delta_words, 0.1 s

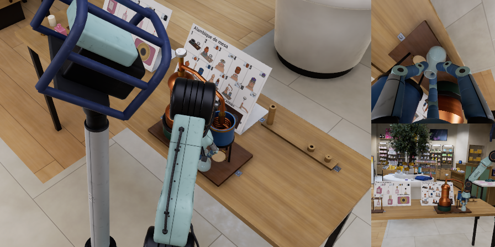R 59 1205 972, 17 97 15, -93 11 35, 20, tips 0 -20 147, 13 8 146, -16 9 147. Base. Camera 1307, 0 73 68, 100 0 0

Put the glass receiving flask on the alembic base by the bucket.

R right 1 down 1 near 1 tipaway 1 tipright 1 close 15t500511495i492494496m513488492 B500500500
